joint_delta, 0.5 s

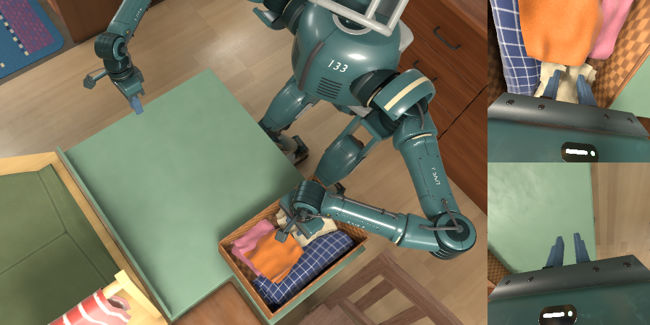R joints 101 52 -103 86 -70 78 31, 518 -261 80, 0 26 -97, -1 -97 -26, 20. L joints 93 66 -94 123 91 -88 57, 372 261 54, -1 -1 -100, 0 -100 1, 32. Torso joints 248. Base. Camera 734 437 1212, -28 -31 -91, -79 61 4

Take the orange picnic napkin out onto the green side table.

L493500497501491507501500
